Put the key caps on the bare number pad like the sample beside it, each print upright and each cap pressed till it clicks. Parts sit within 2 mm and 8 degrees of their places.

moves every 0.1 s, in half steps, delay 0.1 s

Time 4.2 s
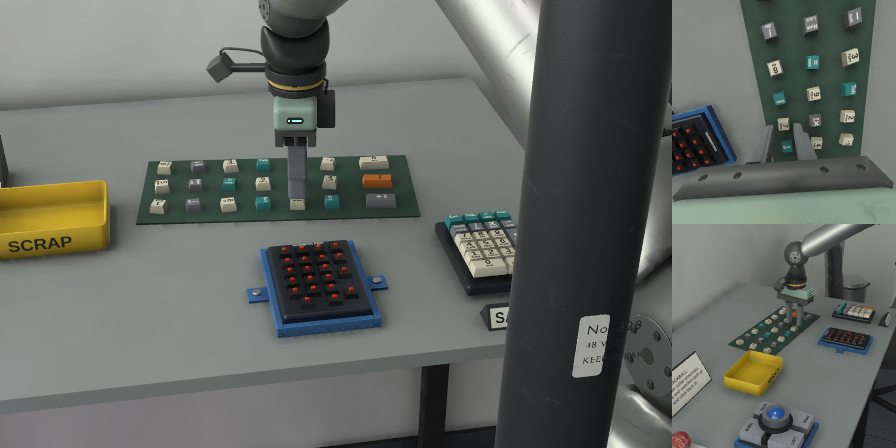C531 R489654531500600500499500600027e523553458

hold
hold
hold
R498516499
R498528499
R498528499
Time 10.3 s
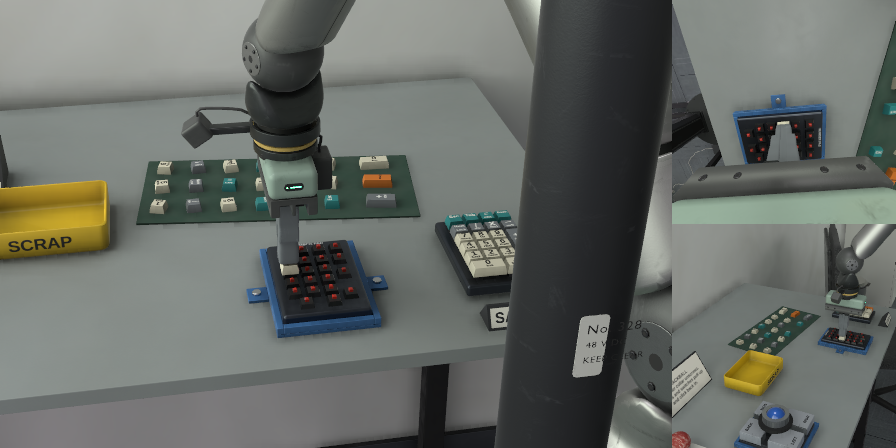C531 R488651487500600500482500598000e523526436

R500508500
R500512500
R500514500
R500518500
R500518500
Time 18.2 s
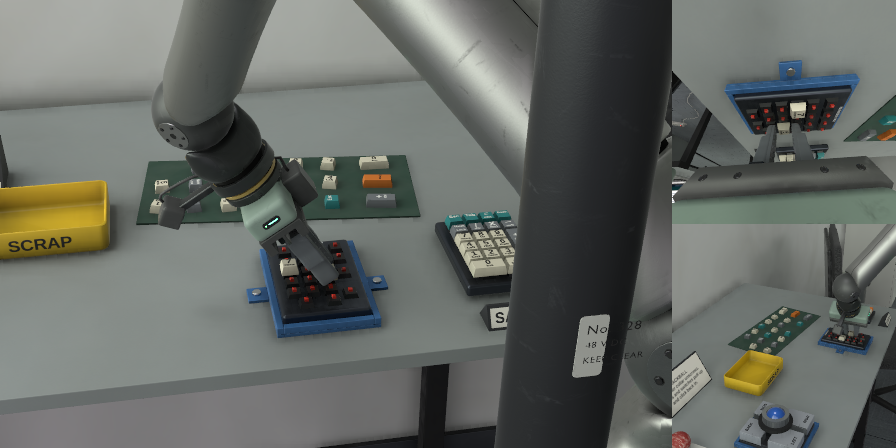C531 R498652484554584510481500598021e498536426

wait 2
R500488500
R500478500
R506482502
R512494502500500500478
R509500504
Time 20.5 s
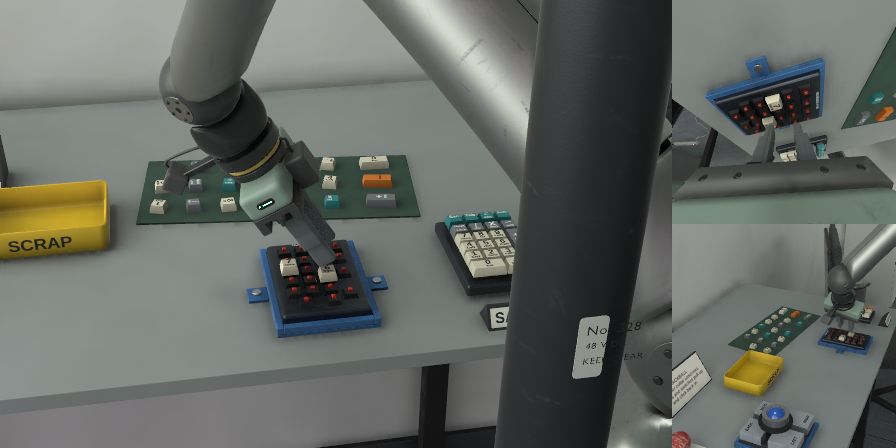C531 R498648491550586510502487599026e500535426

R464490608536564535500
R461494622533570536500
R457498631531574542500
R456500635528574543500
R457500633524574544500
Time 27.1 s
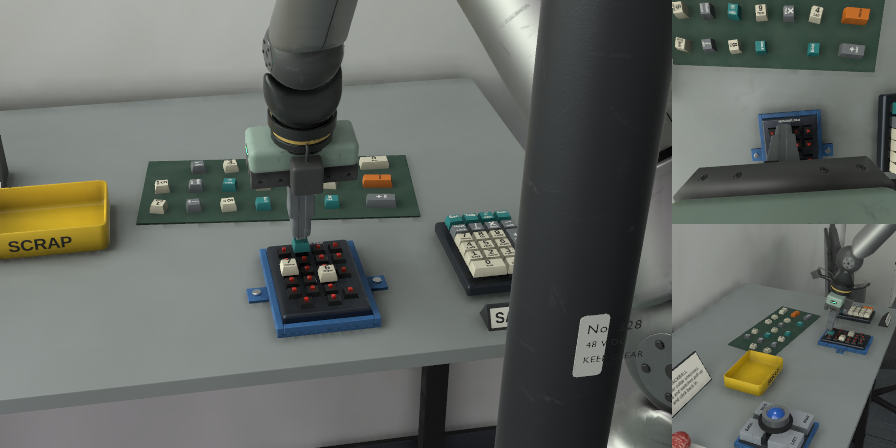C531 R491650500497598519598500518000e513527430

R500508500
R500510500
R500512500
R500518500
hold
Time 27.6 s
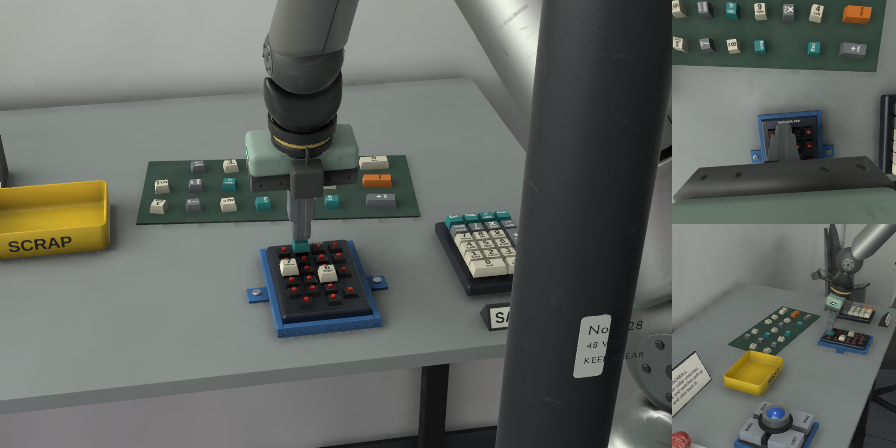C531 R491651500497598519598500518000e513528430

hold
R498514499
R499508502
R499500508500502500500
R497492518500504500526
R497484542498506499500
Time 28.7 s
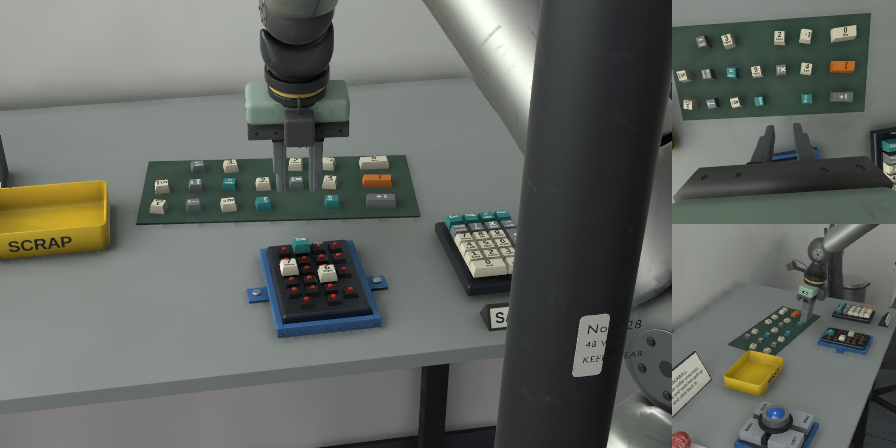C531 R489647524499599515600500508026e511537440

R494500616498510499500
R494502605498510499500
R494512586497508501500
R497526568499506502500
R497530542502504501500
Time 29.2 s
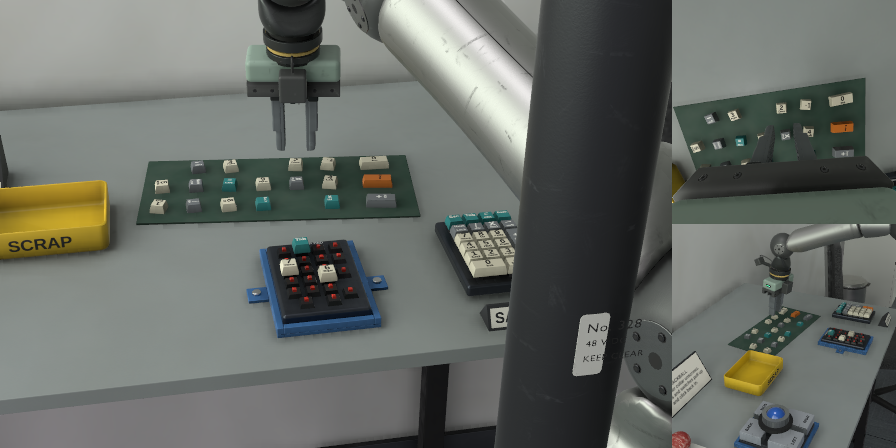C531 R488650551500599511600500499026e514567460

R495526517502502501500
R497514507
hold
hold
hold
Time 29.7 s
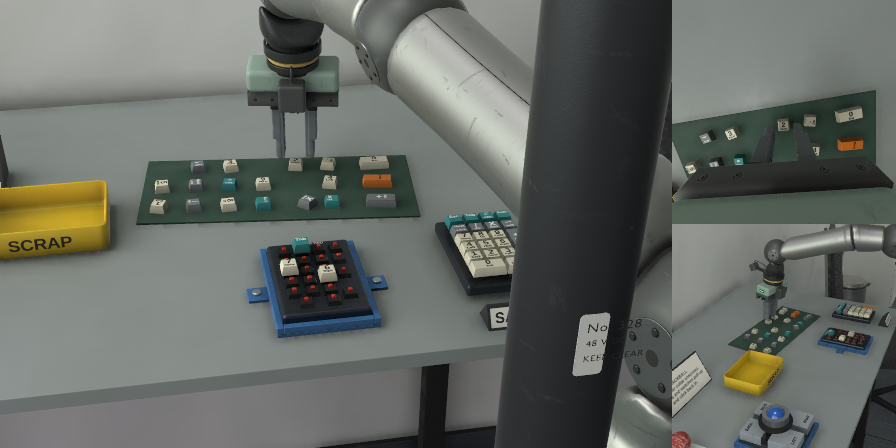C531 R488654555500599512600500497026e517580464

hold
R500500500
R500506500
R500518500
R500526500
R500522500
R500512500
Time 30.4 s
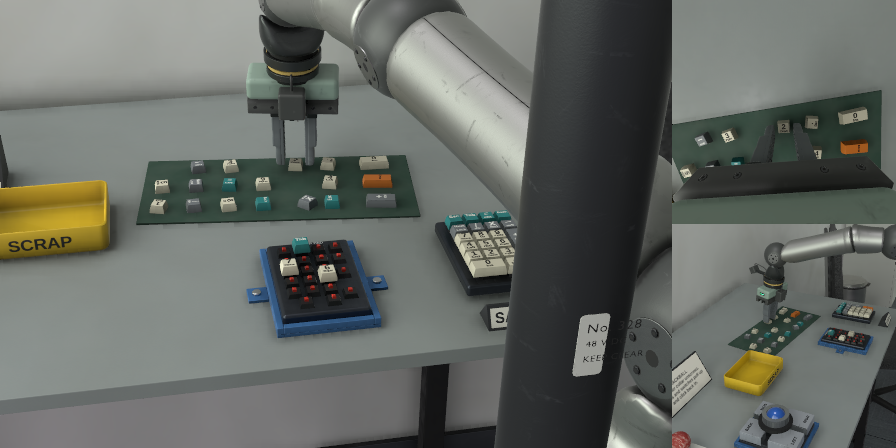C531 R487658555500599512600500498026e516581464

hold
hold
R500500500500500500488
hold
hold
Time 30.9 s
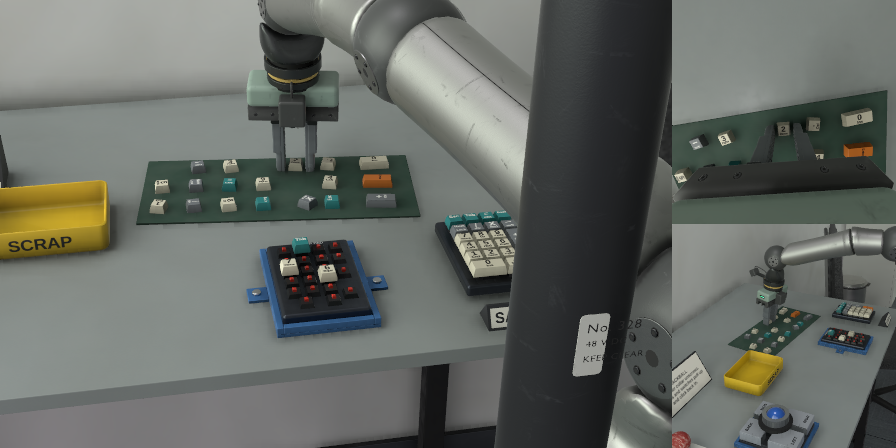C531 R487659555500599512600500498017e516582465

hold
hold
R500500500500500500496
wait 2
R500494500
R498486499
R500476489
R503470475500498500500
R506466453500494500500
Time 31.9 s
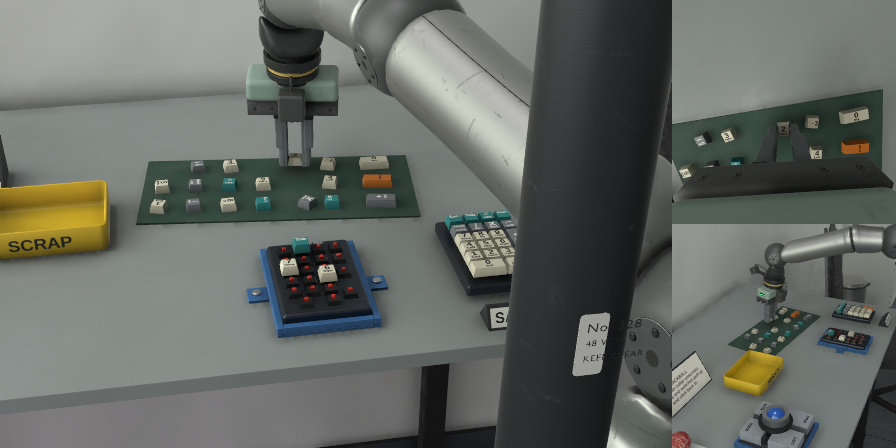C531 R487656555500599512600500498017e516579464

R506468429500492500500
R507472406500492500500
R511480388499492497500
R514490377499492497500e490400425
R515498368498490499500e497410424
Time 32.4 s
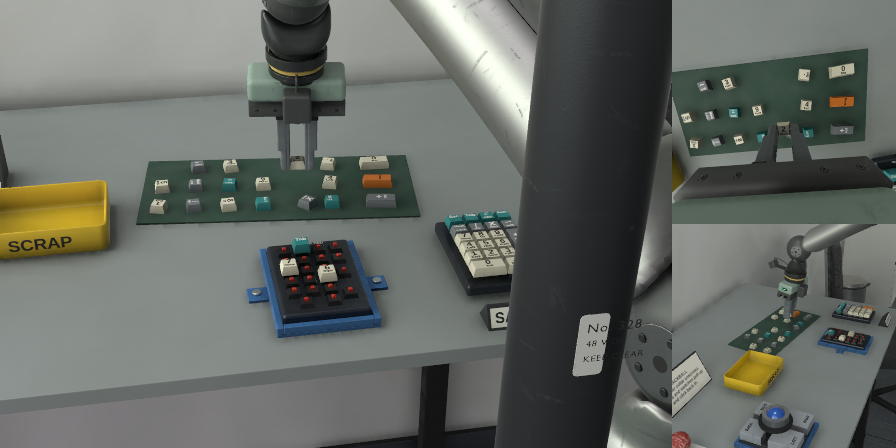C531 R489649537499599513600501504017e512548449

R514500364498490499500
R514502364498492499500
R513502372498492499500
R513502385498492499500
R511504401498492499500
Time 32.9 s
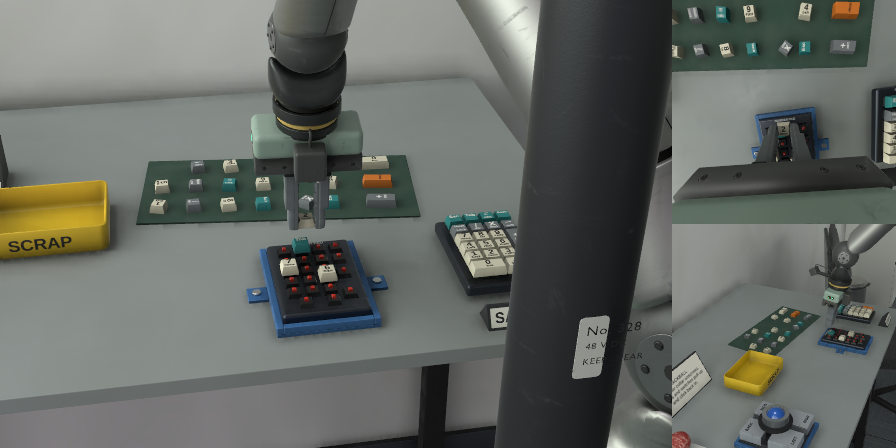C531 R493648497498599513599500513017e514526429

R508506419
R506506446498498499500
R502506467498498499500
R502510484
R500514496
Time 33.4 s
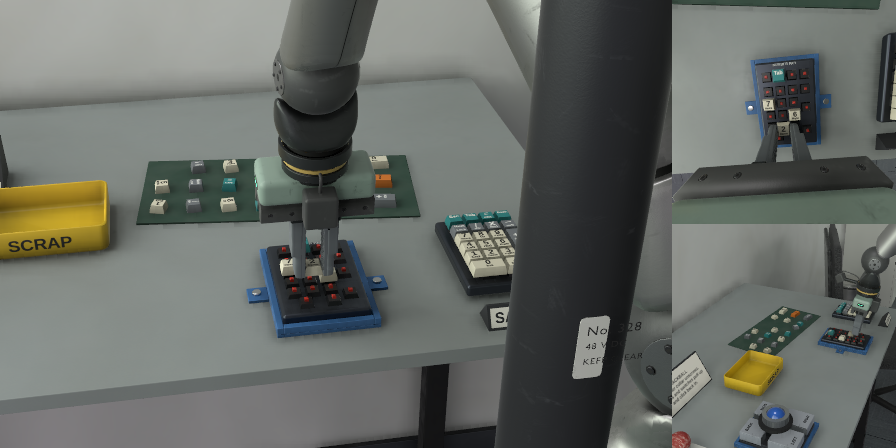C531 R494649479498599512598500517017e516519420

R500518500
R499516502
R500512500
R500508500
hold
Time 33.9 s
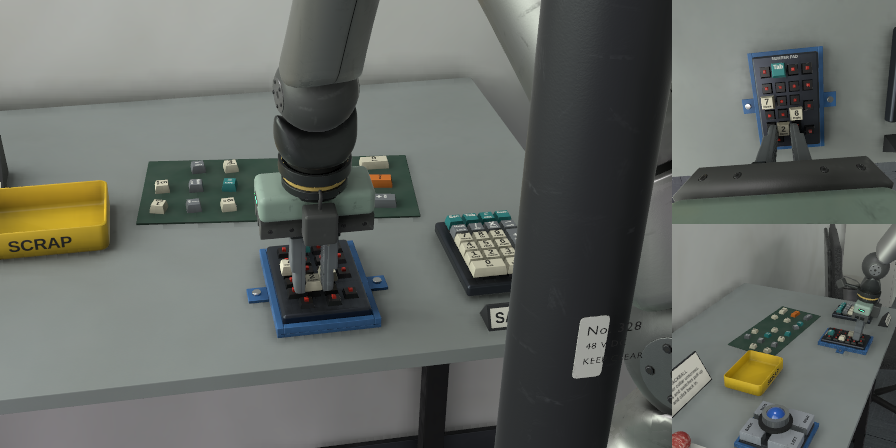C531 R494653478498599512598500518017e515521422

hold
hold
R500500500500500500510
R500500500500500500504
hold
hold
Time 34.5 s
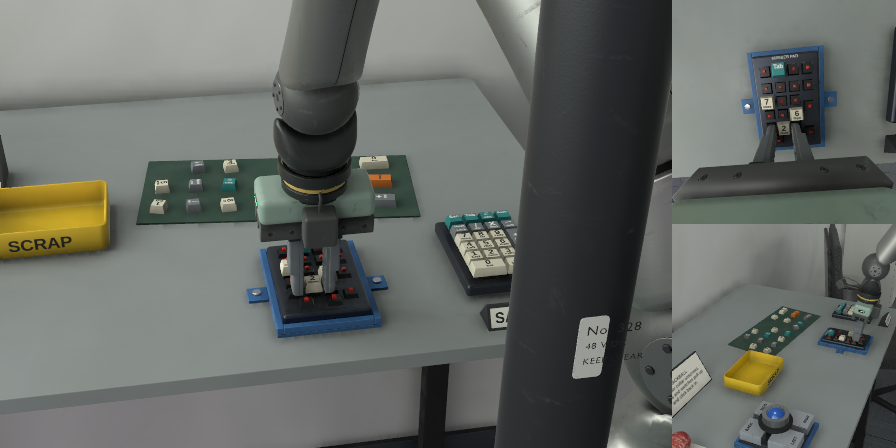C531 R494653478498599512598500518021e514521422

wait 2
R502488501
R501478503
R498482510
R496494520500500500478
R498500516
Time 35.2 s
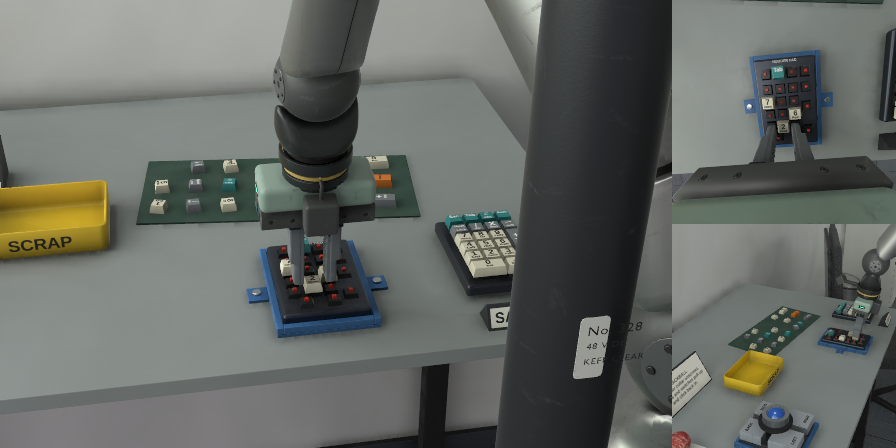C531 R494650478498599512598500518021e516520421

R498502506
R498504499
hold
R500506500
R500510500
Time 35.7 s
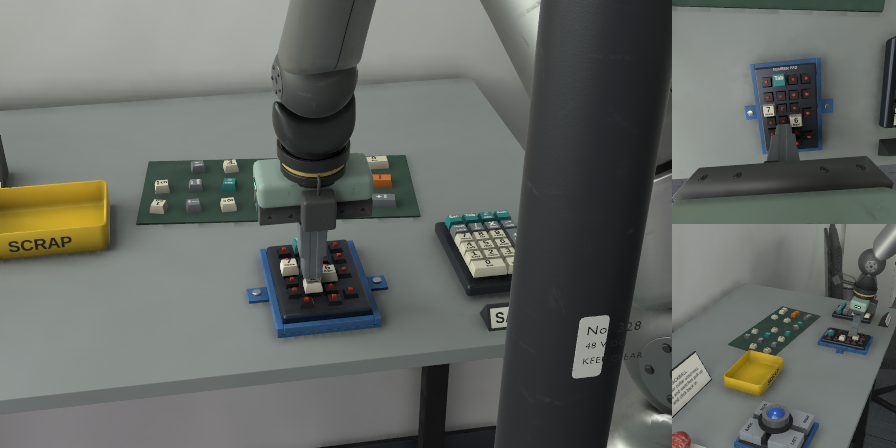C531 R494651481498599512598500518000e515520422

R500514500
R500516500
R500518500
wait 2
R500514500500498500500
R500510500500496500500
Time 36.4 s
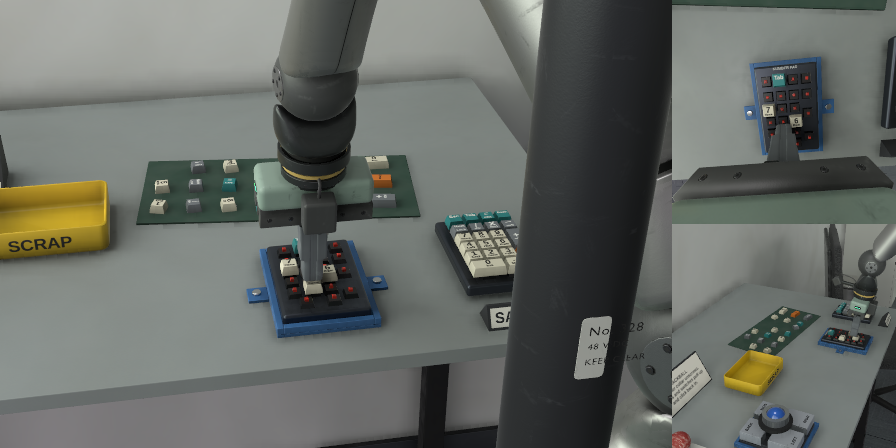C531 R494651481497599512598500518000e515521423

R496504505501490498500
R489496513501482498526
R471488530499470497500
R459482544499462497500
R443486559498454495500
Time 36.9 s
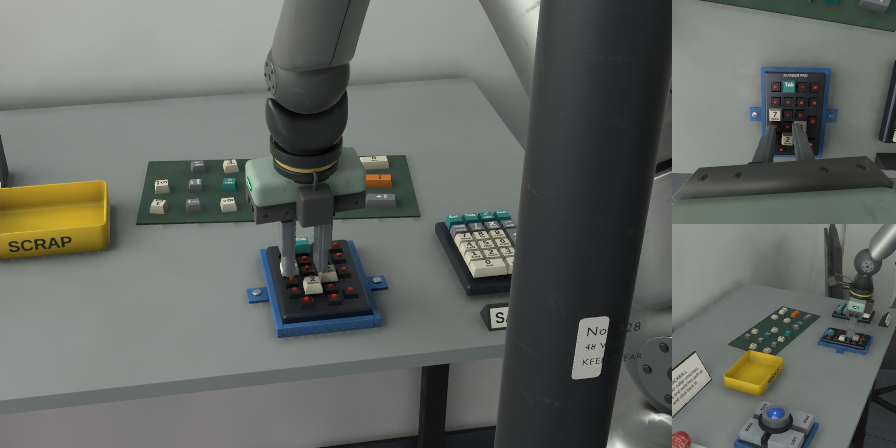C531 R491650484497599511595499532026e515522424

R429490573497446497500
R418494584497440497500e478558556
R416498590497440497500
R411502590496440499500
R414502589497440501500
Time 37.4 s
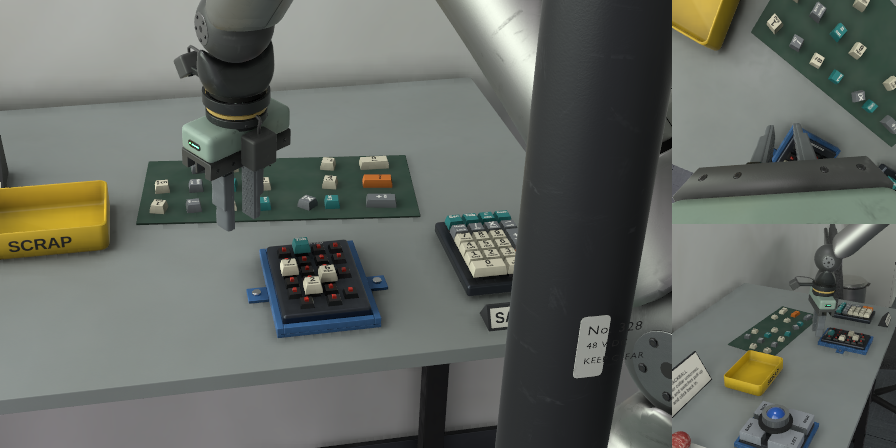C531 R471647504497600506566498575026e511535438

R421502583497446501500
R431506572499454502500
R445516558499462502500
R457526545500468500500
R472530528502478501500
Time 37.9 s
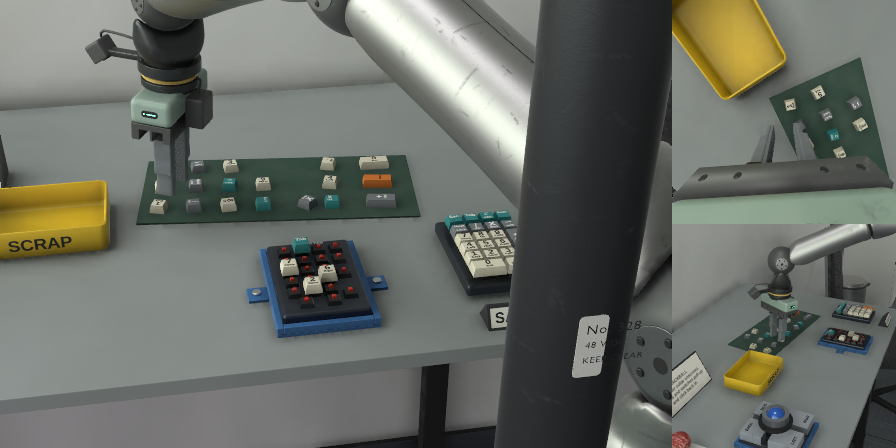C531 R453649524495600501527500596026e505566454

R487524512501490503500
R496510505501496503500
hold
hold
hold
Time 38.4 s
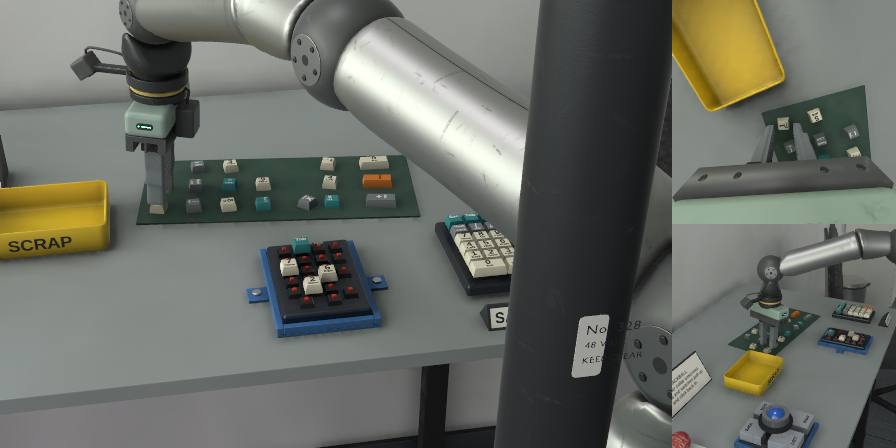C531 R448655529494600500513501599026e504579456

R497512501
R497524501
R498524499
R500516500
hold
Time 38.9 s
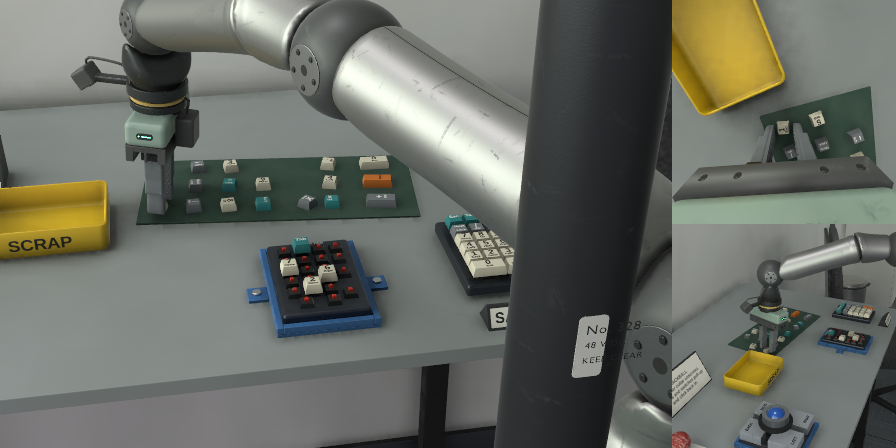C531 R447658529494600500513500599026e503582457

R500502500
R500498500500500500488
hold
hold
hold
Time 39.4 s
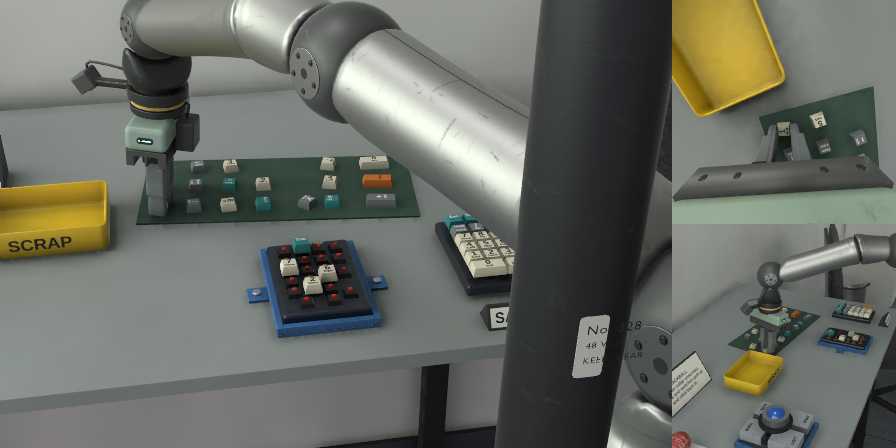C531 R448659529494600500513500599018e503583457

R500500500500500500495
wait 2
R500496500500502500500
R500492500500504500500
R504486495500514500500
R508480490498524499500
R514474482498536499500
R520474476498548499500
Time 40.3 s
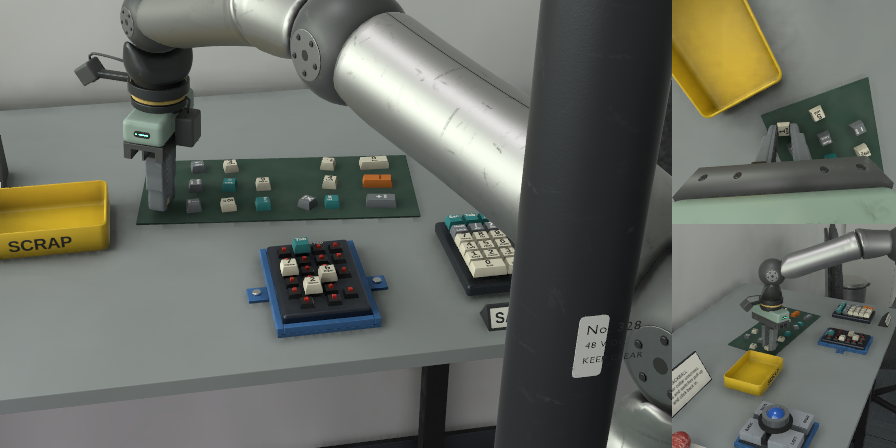C531 R448656528494600501523501597018e504577456

R528472466497560497500
R533474459497570497500
R538478452496580499500
R544484446497586497500
R548492442497592497500e489432446
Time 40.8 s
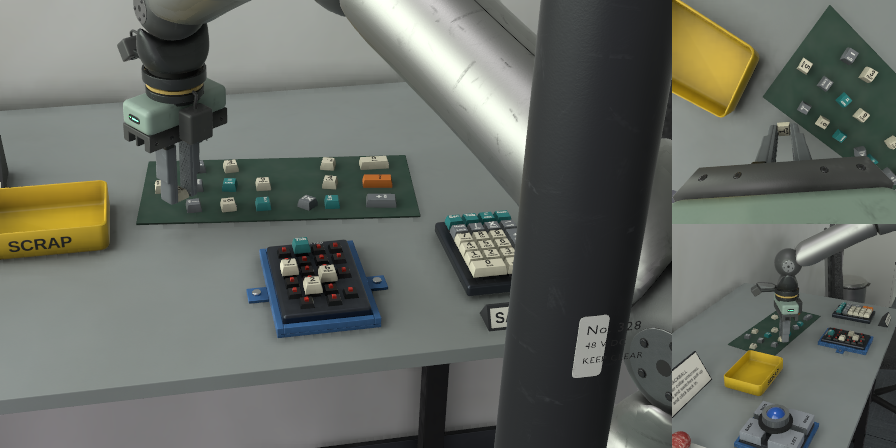C531 R456649518496600501575502566018e505555448

R548496437497596497500
R551498436500600496500
R553500435500600496500
R553500435499598497500
R552500439501594496500
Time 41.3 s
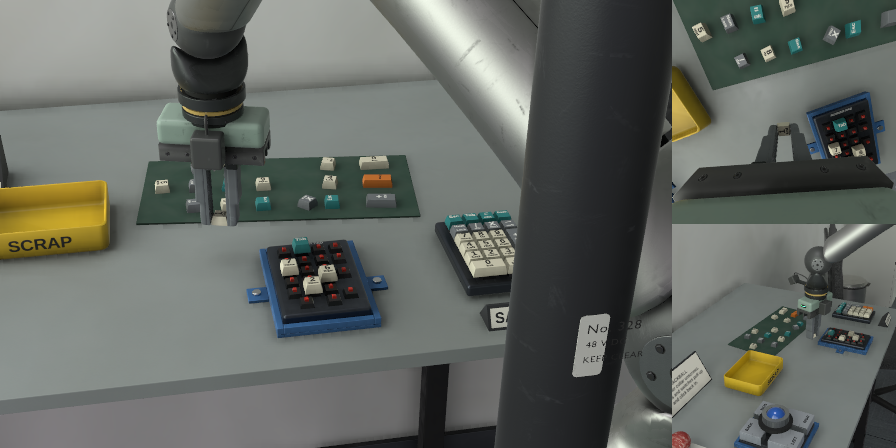C531 R469648502500600502599500489018e502538432

R548500442501588496500
R543500444501582496500
R540502451503574497500
R535502455503566497500
R529504464503554499500
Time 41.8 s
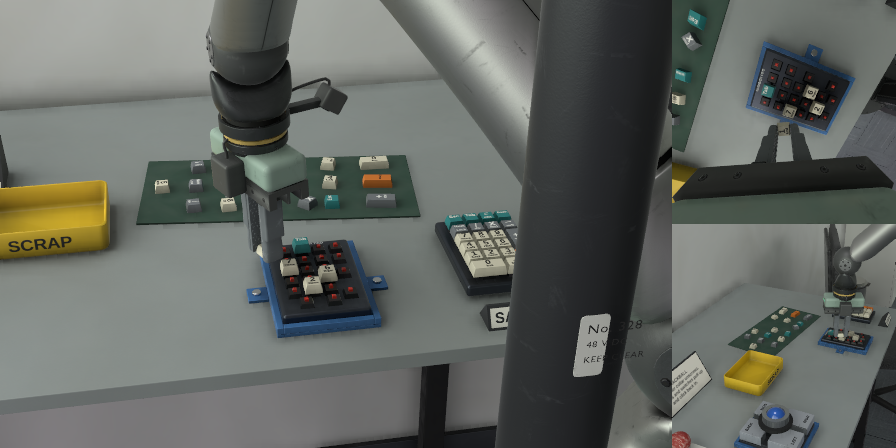C531 R483648485504600502552499415018e500529419

R524504473503542499500
R516504481501528498500
R510504487501516498500
R504510495500508500500
R501514498
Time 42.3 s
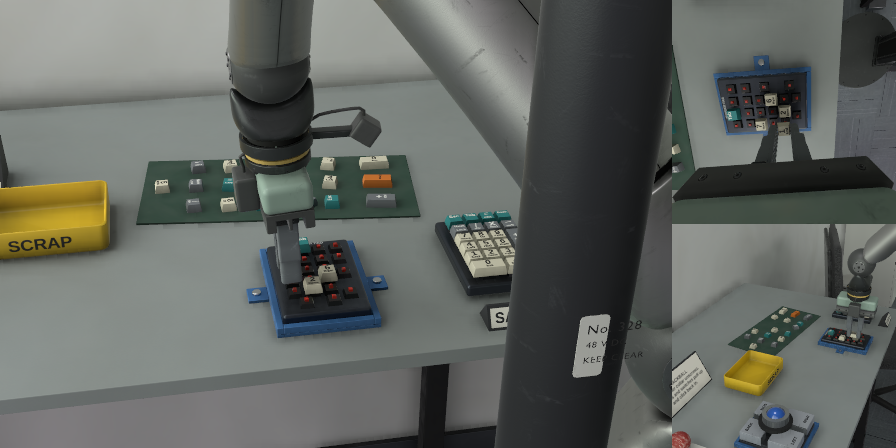C531 R489649478506600502519501402018e499527413

R500516500
R500514500
R500512500
R500508500
R500504500
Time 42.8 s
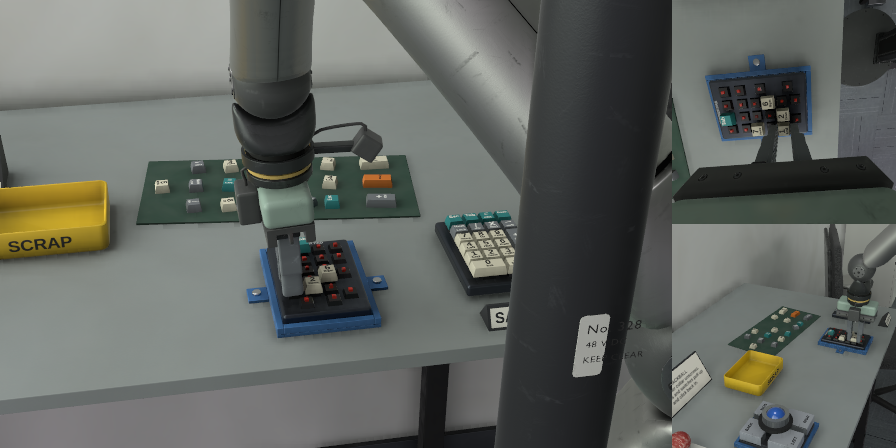C531 R489653478506600502518501402018e498529415

hold
hold
R500500500500500500510
R500500500500500500504
hold
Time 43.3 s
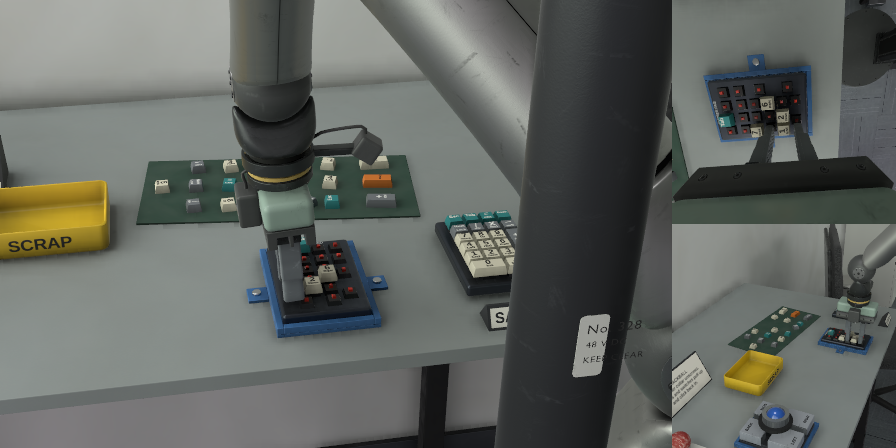C531 R489653477506600502518501402024e497530415

hold
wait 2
R500490500
R502480501
R510482502
R518492503500500500478
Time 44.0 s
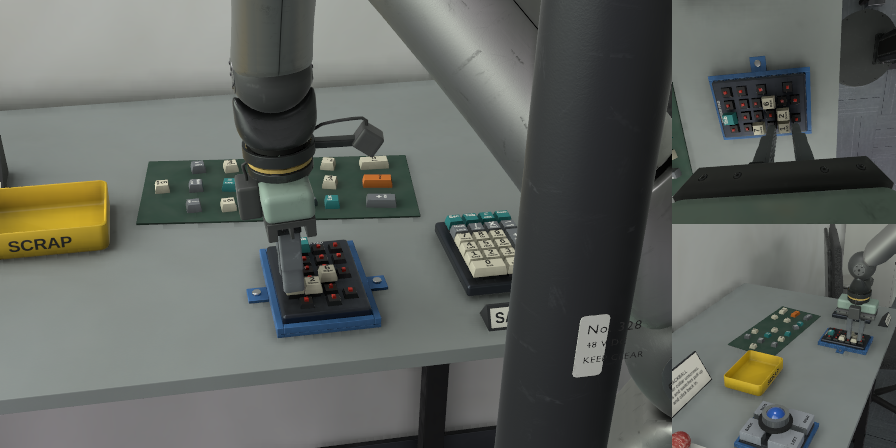C531 R489651478506600502518501402022e498528414

R514498501
R506502500
R500504500
R500506500
R500508500
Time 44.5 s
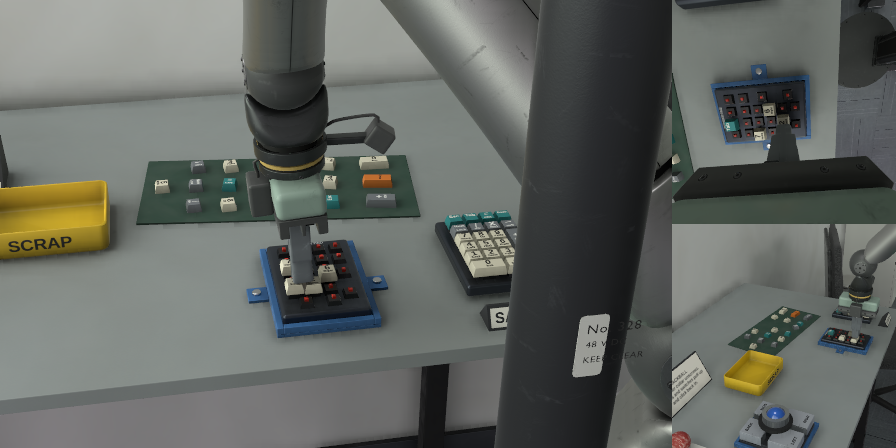C531 R492651478506600502518501402000e500527414

R500510500
R500514500
R500518500
hold
hold
R500514500
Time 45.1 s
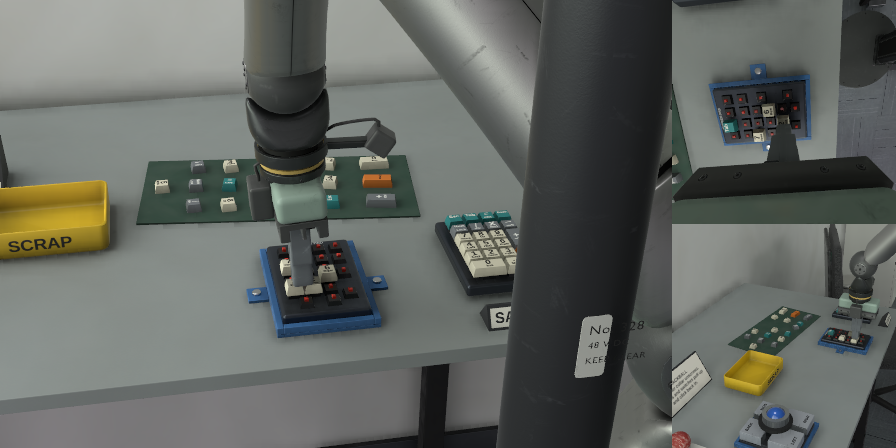C531 R492651478506600502518501402000e499528415

R499508502
R497500507
R495492519501500498526e491508501
R490486541500502500500e491514512
R484482563499502502500
R479486586499500504500
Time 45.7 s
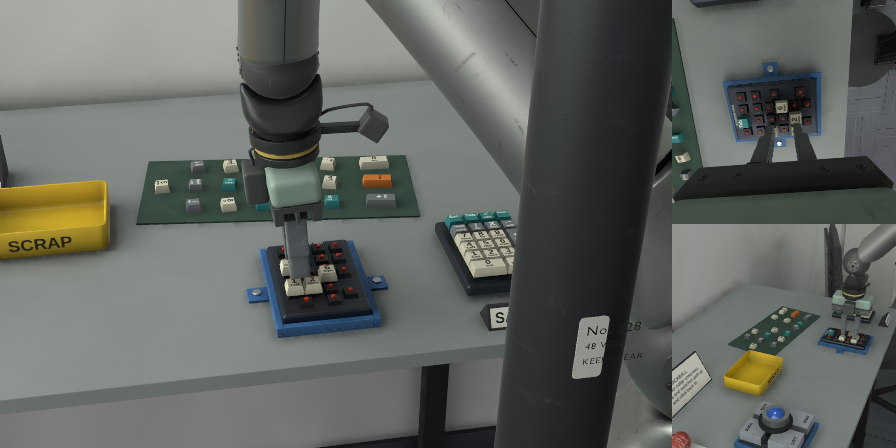C531 R490650482506600502517501402026e498530416

R473492601500500504500
R472498611500502504500
R469500612499502504500
R471502609500502504500
R473504601500502504500
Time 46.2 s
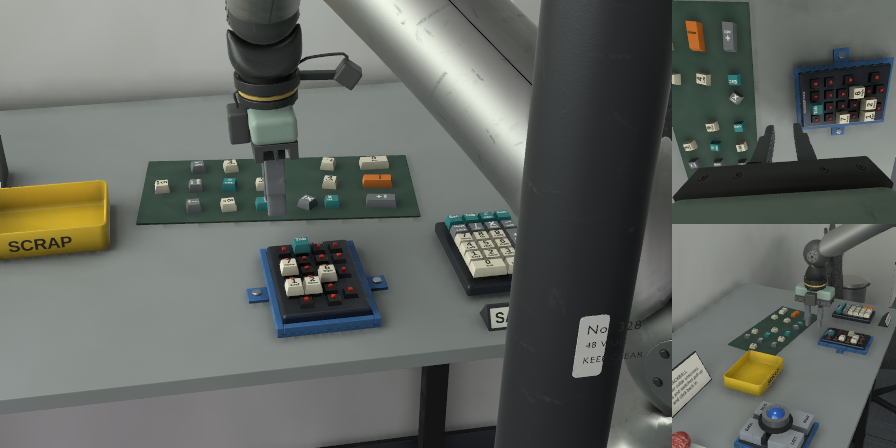C531 R483648513503600500516500401026e498544433

R479516582500500504500
R484528563500500504500
R489530534
R496526516
R498514506
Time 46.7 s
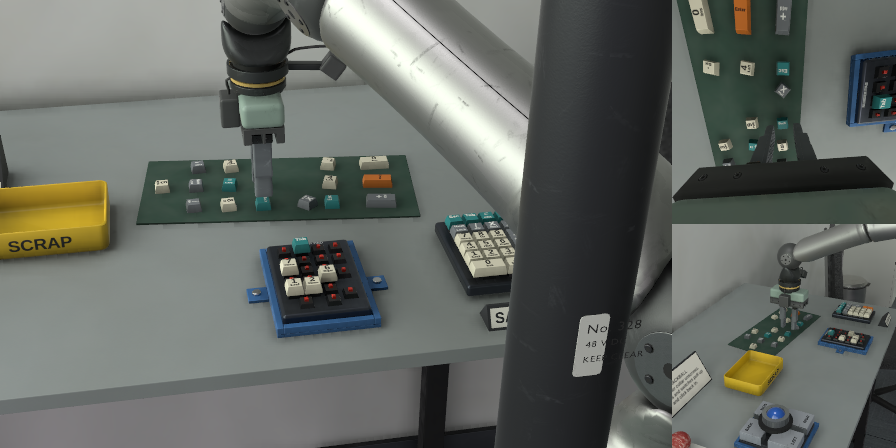C531 R478653530500600500515500401026e501562448

R499506502
hold
hold
R500512500
R500524500
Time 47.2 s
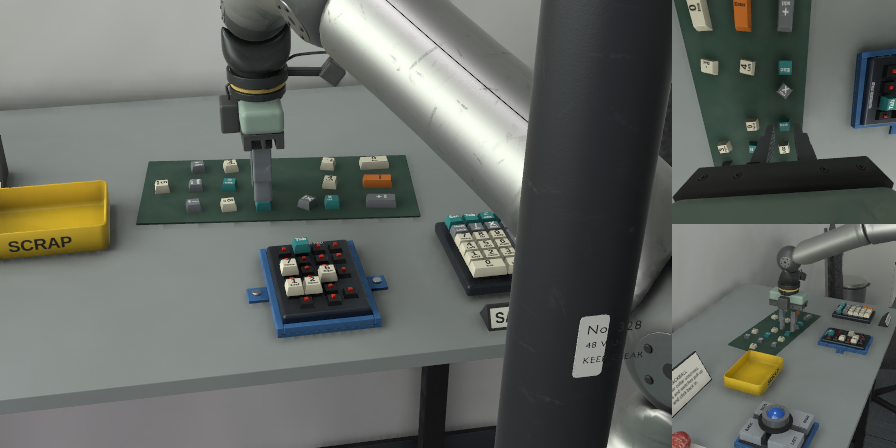C531 R478655531500600500515500401026e501563449

R502522501
R500514500
hold
hold
R501500498500500500488
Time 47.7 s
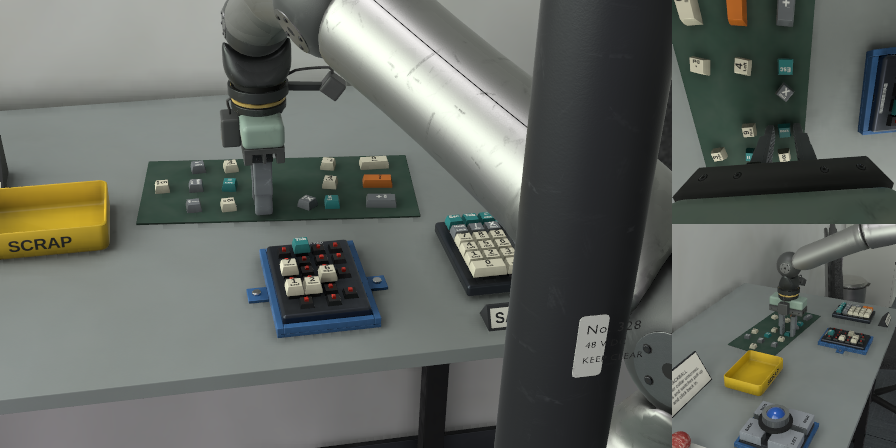C531 R478659531500600500515500401026e500566450

hold
R500500500
hold
R500500500500500500496
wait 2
R500492500500498500500
R500482500500492500500
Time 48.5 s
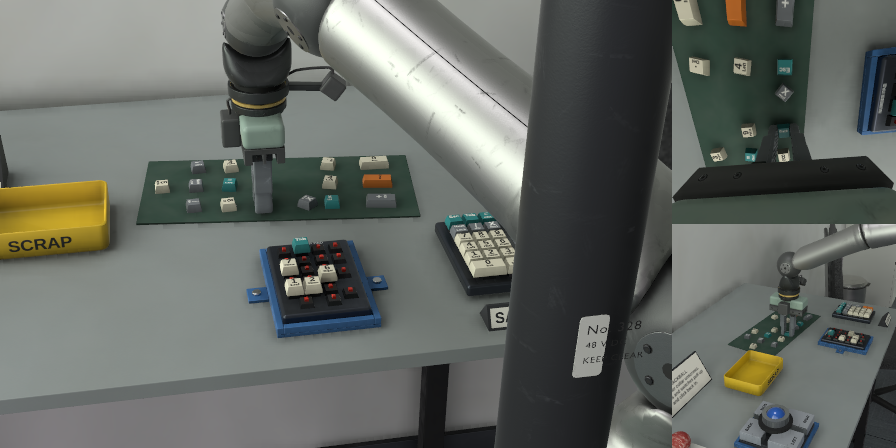C531 R478659530500600500516500401017e500565450

R505468491500476500500
R514460482500460500500
R523460468500440500500
R533468455500424500500e514428469
R542478441500412500500
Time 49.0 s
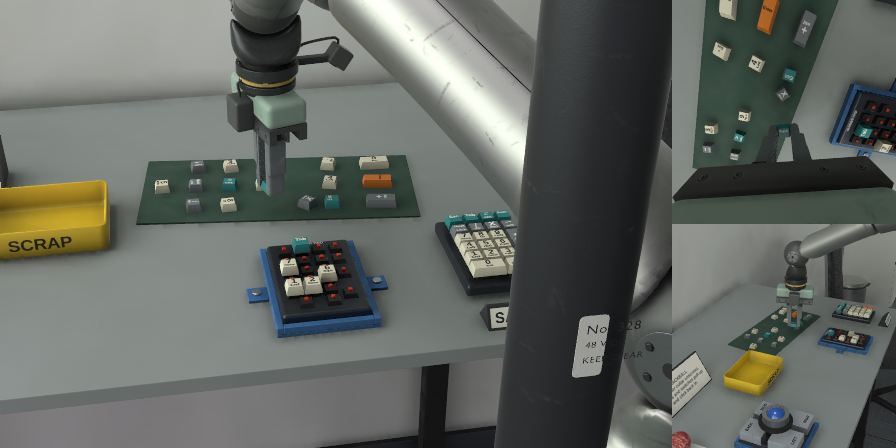C531 R482650525499600500552501414017e503555447

R548490433501406498500
R551498430499404497500
R548500431499406497500
R545500438500418500500
R537502448500432500500
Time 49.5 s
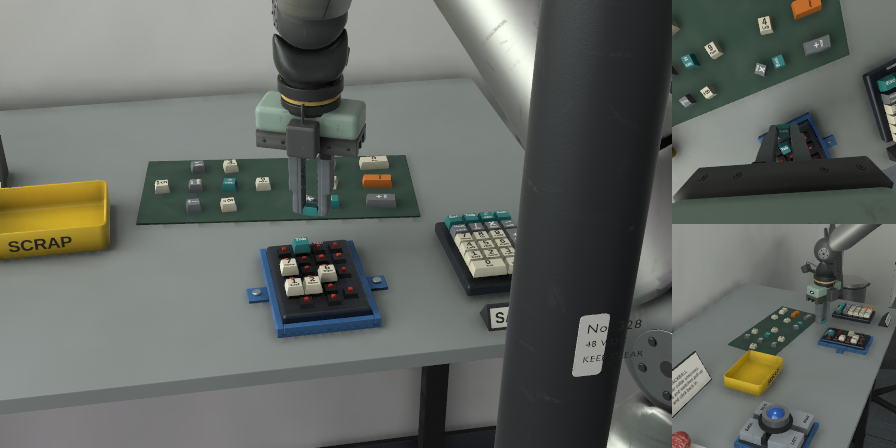C531 R495648507500600501599500485017e512535438

R527506463498450499500
R515508478498470499500
R508510490500486500500
R501512496
R500516500
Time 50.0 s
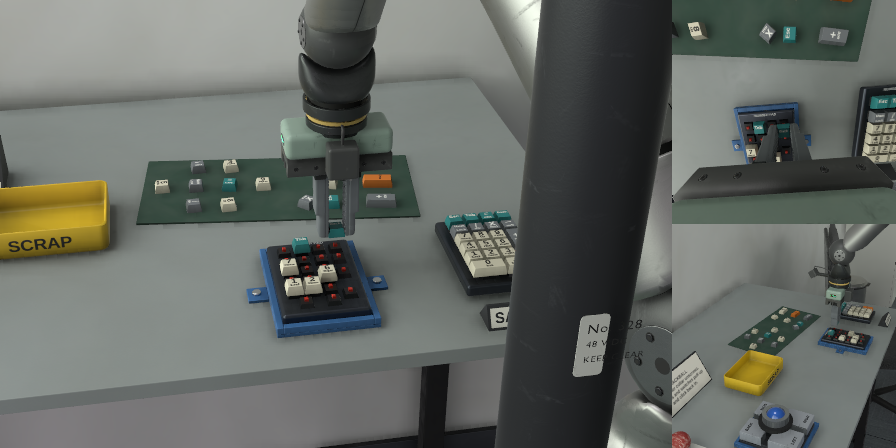C531 R500650499499600501598500518017e519528437

R500516500
R500512500
R500508500
hold
hold
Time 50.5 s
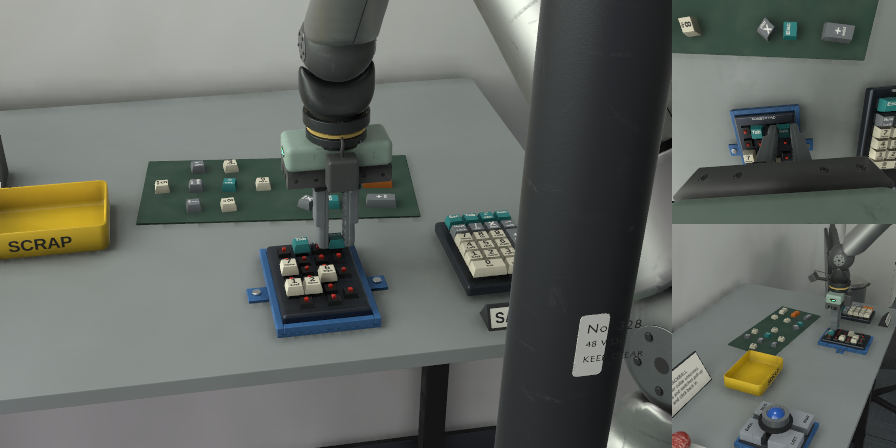C531 R500653499499600501598500518017e518530438

hold
R500500500500500500510
R500500500500500500504
hold
hold
hold
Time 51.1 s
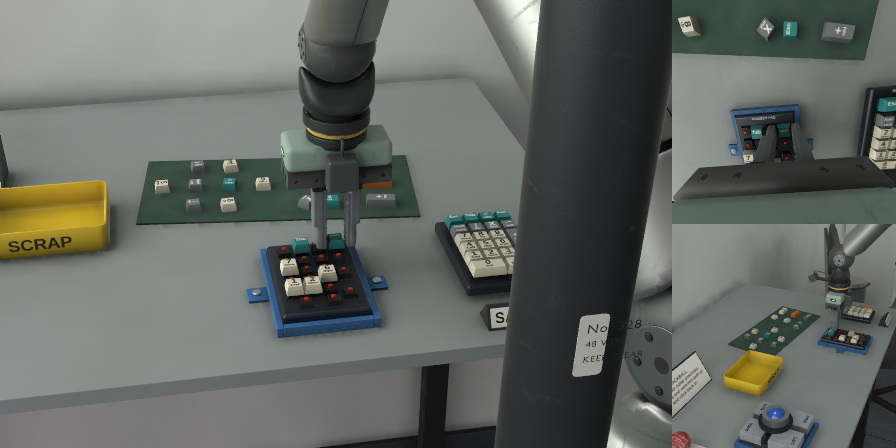C531 R500653499499600501598500518021e518530438

hold
R500490500
R500480500
R499484502
R499492504500500500478
R499498502
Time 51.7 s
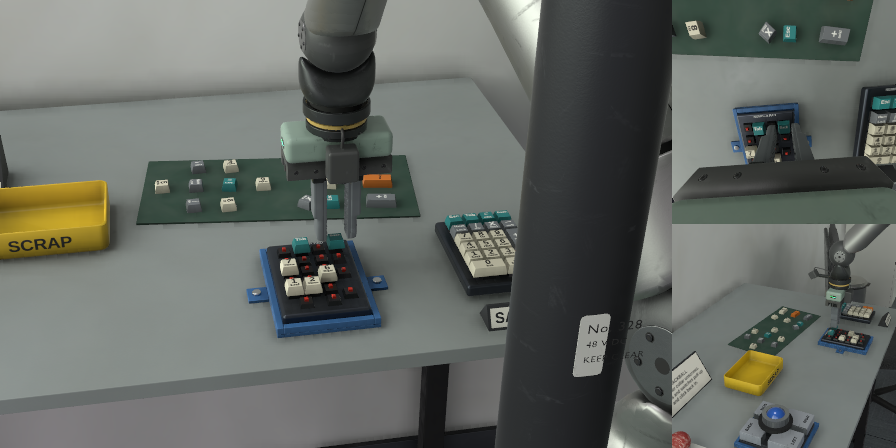C531 R500650500499600501598500518021e519529437

R500502500
R500504500
R500504500
R500506500
R500510500
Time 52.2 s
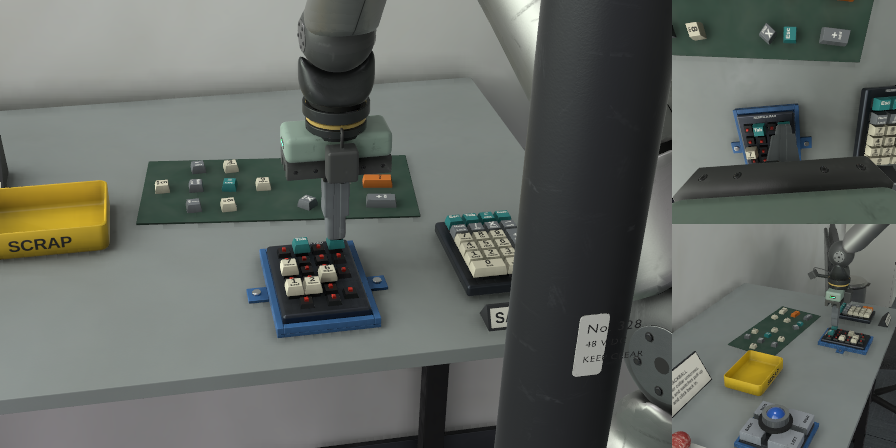C531 R500651500499600501598500518000e519529437

R500514500
R500518500
hold
hold
R500512500
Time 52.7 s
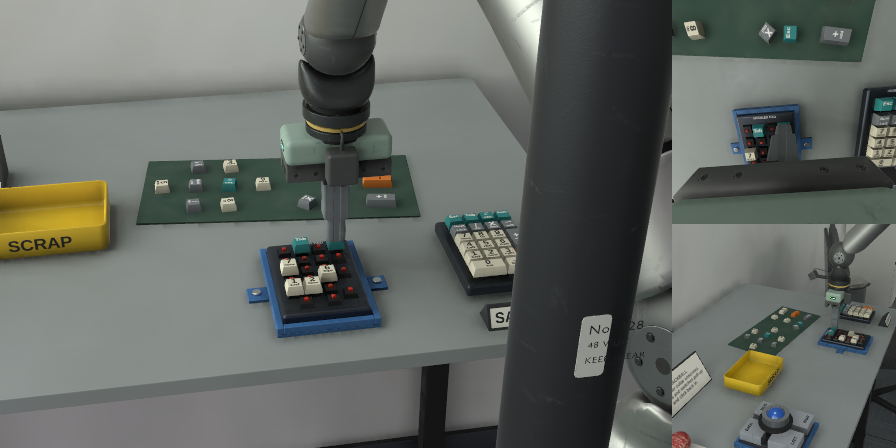C531 R500651500499600501598501518000e519529438

R501504503
R501494509500502500500
R499484523500504500526
R498480549500506500500
R498484572500508500500
R497494591500510500500
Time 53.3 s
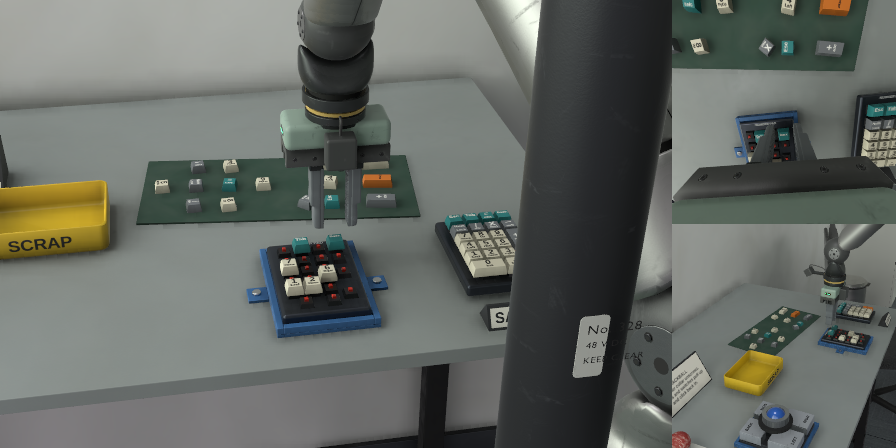C531 R500649505499600500599500515026e519531439

R496500597500510500500
R497510589500508500500
R498518572500506500500
R498530544500504500500
R499534519
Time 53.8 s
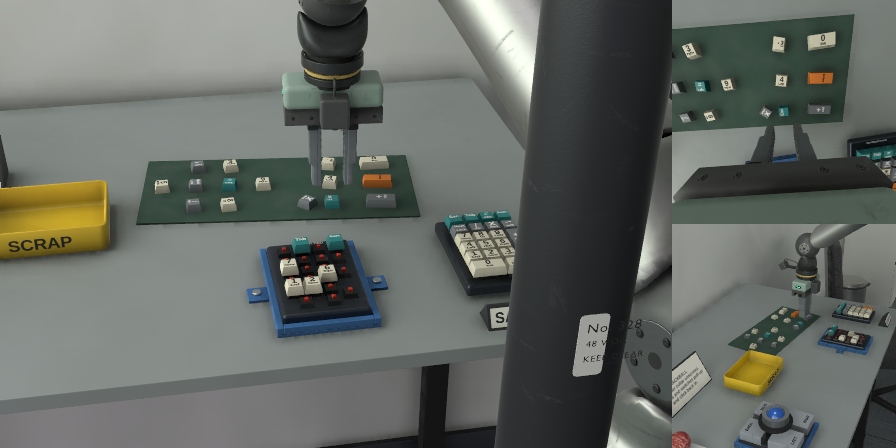C531 R499650529500600500600500507026e519547453

R500522506
hold
hold
hold
R501514498
